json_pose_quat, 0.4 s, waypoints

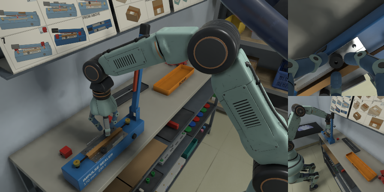R 503 88 933, 0 0 -100, -92 -39 0, 28, tips 0 -22 147, 19 11 146, -19 11 146. Base. Camera 51 494 1489, 47 -68 -57, -82 -58 1
{"arm": {"position": [0.503, 0.088, 0.933], "rotation": [0.002, 0.833, -0.553, -0.001], "gripper": 0.028, "thumb": [0.000, -0.022, 0.147], "index": [0.019, 0.011, 0.146], "middle": [-0.019, 0.011, 0.146]}, "base": [0.000, 0.000, 0.000]}

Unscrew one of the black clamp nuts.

{"arm": {"position": [0.503, 0.088, 0.929], "gripper": 0.019, "thumb": [0.000, -0.017, 0.147], "index": [0.015, 0.009, 0.146], "middle": [-0.015, 0.009, 0.146]}}
